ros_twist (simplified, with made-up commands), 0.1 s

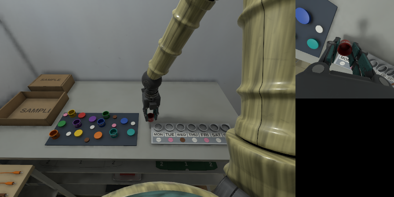R 553 -245 84, 0 1 -100, -23 -97 -1, 36. Base. Head -24 42. Camera 126 -36 639, 67 -30 -67, -41 -91 0

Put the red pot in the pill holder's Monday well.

twist: {linear: {x: -0.129, y: -0.074, z: -0.011}, angular: {x: -0.01, y: 0.03, z: -0.32}}
gripper: {position: 0.027}
cmd_vel: {linear: {x: 0.000, y: 0.000}, angular: {z: 0.00}}
head: {pan: 0.00, tilt: 0.00}
